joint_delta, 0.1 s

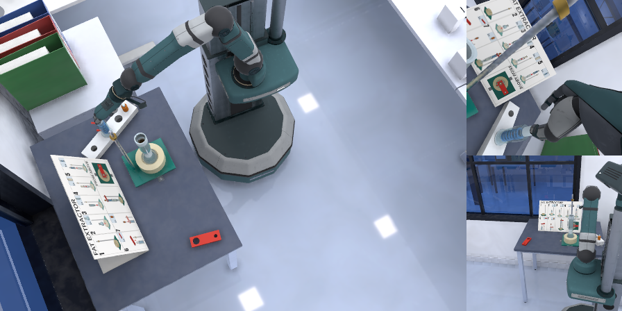R joints 88 13 106 14 -21, 82 -586 253, -21 -21 -96, 32 -94 14, 22, tips 15 21 124, 15 73 125, 6 44 74. Torso joints 489. Base. Camera 967 -401 1959, -31 11 -94, 37 93 -1

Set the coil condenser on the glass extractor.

R509528489482407501t500500500i500500500m500500500
